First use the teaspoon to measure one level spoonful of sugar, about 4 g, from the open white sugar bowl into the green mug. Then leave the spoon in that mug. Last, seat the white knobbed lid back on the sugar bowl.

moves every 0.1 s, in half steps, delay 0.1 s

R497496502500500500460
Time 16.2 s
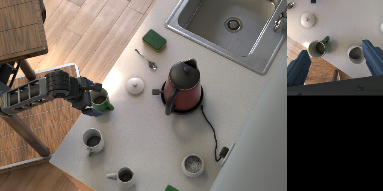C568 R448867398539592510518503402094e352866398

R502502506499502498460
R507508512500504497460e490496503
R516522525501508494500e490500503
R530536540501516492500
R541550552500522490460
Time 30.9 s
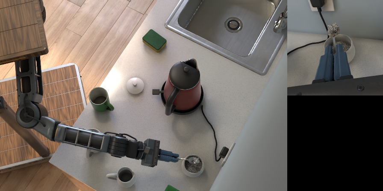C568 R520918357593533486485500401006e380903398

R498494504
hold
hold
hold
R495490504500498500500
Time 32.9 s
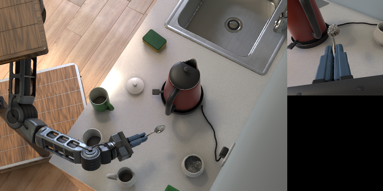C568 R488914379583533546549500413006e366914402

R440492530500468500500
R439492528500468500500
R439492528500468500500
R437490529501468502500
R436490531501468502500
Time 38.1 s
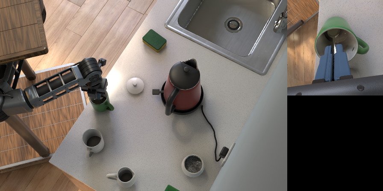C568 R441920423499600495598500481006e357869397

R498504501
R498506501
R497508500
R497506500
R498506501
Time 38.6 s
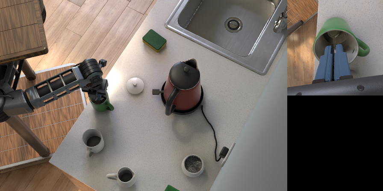C568 R442923423499600495598500481006e357870397

R498506501
R498496501
hold
hold
hold
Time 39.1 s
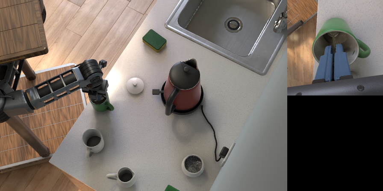C568 R442923423499600495598500481006e357871396

hold
hold
hold
R496496501500500500514
hold
R498498501
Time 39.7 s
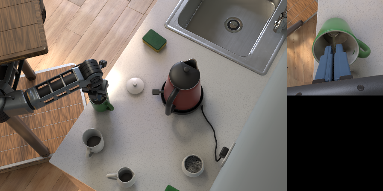C568 R442923423499600495598500481006e357871396

R498498501
hold
hold
hold
R498490501
R498482501
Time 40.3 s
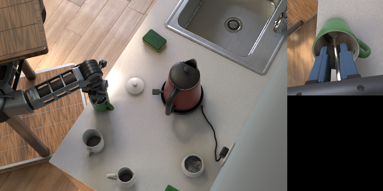C568 R442923423499600495598500481020e357871396

R498468501
R497454502
R498440501
R500432503500502500500
R515454514509514498500
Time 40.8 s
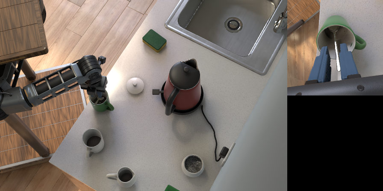C568 R442914423499600495598500481020e357865397

R535486527519528496500
R545510534524536492500
R547524537524538489500
R545530537523538488500
R543532535522538486500
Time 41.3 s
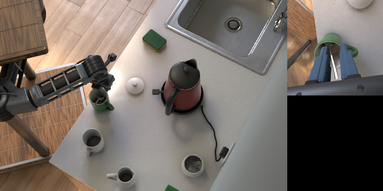C568 R451911430505599511590500457020e363867396

R541528532521536484500
R537526530520538483500
R535524527518538481500
R534520525517538480500
R531516522514538479500
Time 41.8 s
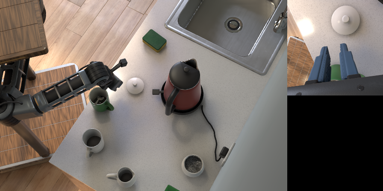C568 R463920439526593525569500427020e363881395

R530516520513538478500
R529514518512538479500
R528514514510536480500
R526518511507532480500
R522520509505526484500
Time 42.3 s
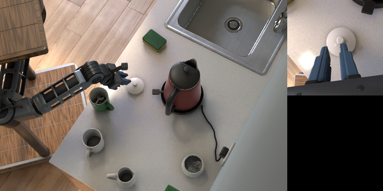C568 R472925443552583522538500408020e359894397

R515518506504518489500
R508514504501510494500
R502506503499504496500
R500500503
R497498500500500500500
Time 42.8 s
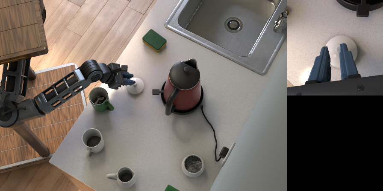C568 R476930445563576515524500403020e358904399

hold
hold
R500498500500500500520
R503500500
R507504500
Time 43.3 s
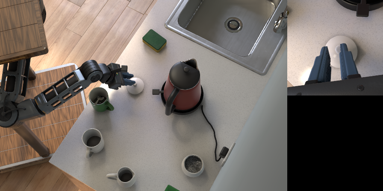C568 R476931444563577515524500403020e358904400

R510508497
R510510497
R509510498498500501500
R509512498
R507514500
